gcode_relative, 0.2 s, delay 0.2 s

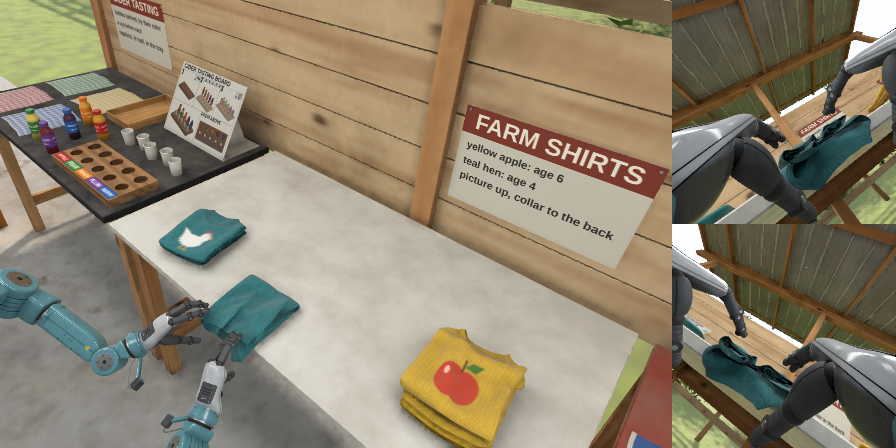R 616 -70 -8, 88 36 -31, 29 11 95, 96, tips 15 -9 124, 22 102 125, 4 102 126. L 616 61 -4, 88 -36 -31, -29 11 -95, 95, tips 15 8 124, 21 -101 126, 4 -102 126. Base. Camera 248 -680 906, 61 52 -60, 67 -74 4

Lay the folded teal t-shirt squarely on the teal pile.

T1 G91 G1 X4.6 Y1.2 Z-0.9 A0.0 B0.0 C0.0 S95.7
T2 G91 G1 X4.3 Y-0.8 Z-0.3 A0.0 B0.0 C0.0 S94.6
